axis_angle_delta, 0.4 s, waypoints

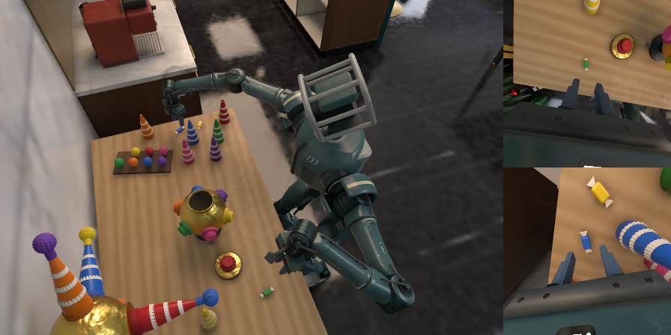R 523 -564 75, -1 -1 -100, -50 87 0, 46. L 334 338 268, 24 -1 -97, -1 -100 1, 29. Base. Camera 530 688 1334, -17 -56 -81, -95 30 -1

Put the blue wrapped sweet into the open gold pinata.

right position: -0.2 -0.1 -6.5; rotation: 0.06 0.19 0.98 0.5
left position: 0.0 0.0 0.0
base: 0.0 0.0 0.0
